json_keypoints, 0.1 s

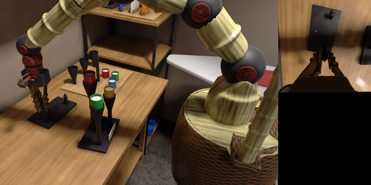R 756 108 94, 0 0 -100, -99 -15 0, 16. Base. Camera 141 703 728, 25 -78 -57, -94 -34 5
{"arm": {"points": [755.6, 107.5, 214.3, 773.2, 110.5, 94.3, 738.0, 105.0, 94.3]}, "base": [0.0, 0.0, 0.000]}

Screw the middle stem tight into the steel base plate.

{"arm": {"points": [756.1, 107.8, 215.2, 768.6, 103.3, 95.2, 742.8, 113.2, 95.3]}}
